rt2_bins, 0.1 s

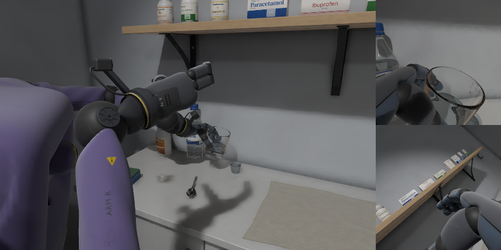R 485 -78 1176, 35 94 6, 91 -35 20, 83, tips 17 -11 104, 26 92 107, 7 92 107. L 674 244 902, 63 -30 -72, -50 -86 -7, 69, tips 16 9 105, 26 -75 108, 7 -75 108. Camera 364 -581 1237, 24 93 -29, 97 -26 -2

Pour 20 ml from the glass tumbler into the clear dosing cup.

0 128 128 128 128 128 128 0 128 128 128 128 128 128 128 128 128 124 126 123 119 120 134 89 128 128 128 128 128 128 128 128 128
